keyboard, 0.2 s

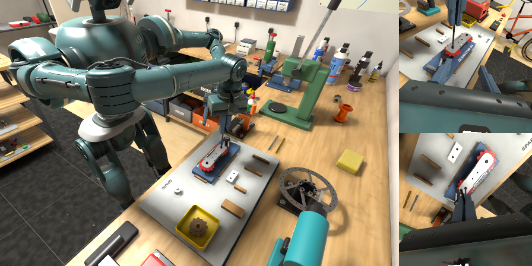R 94 411 519, 0 100 0, -97 0 -25, 3. L 69 457 613, -18 47 -86, -98 0 20, 60. Base. Camera 557, 2 64 77, 100 -3 0

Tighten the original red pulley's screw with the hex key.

R> e23 x3
